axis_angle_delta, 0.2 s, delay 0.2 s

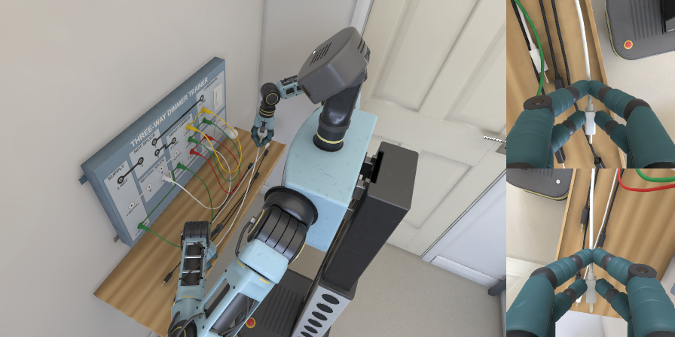R 347 -337 158, 5 12 -99, 96 27 8, 0, tips 19 -3 132, 19 7 132, -19 12 131, -19 -11 131. L 313 170 53, 6 -15 -99, -96 25 -10, 0, tips 19 3 132, 19 -7 132, -19 -12 130, -19 11 130. Base. Camera 2 545 1016, 26 -62 -74, -90 -43 5

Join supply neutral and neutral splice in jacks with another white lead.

right position: 1.5 5.3 10.5; rotation: 0.21 -0.23 0.95 14.0; thumb: 0.0 0.4 -0.3; index: 0.0 -0.7 -0.4; middle: 0.0 -0.5 -0.2; ring: 0.0 0.5 -0.2
left position: 0.9 0.5 2.6; rotation: -0.27 -0.32 -0.91 14.8; thumb: 0.0 -1.4 -0.8; index: 0.0 2.2 -1.2; middle: 0.0 1.8 -0.9; ring: 0.0 -1.8 -0.9
base: 0.0 0.0 0.0
